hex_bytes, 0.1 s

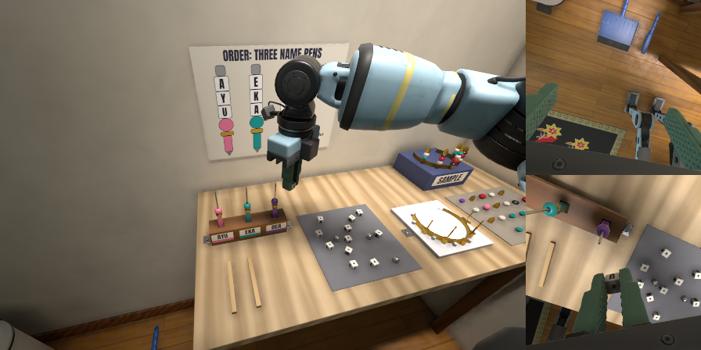R 61 285 365, 1 100 0, 66 0 76, 14. L -471 218 127, 0 100 0, 95 0 31, 110. Base. Head -18 36. Camera 464, 0 59 81, 100 0 0

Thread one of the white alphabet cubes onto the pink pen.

8927577957FF7FB8E0FEE800800800800800800000800800800800800
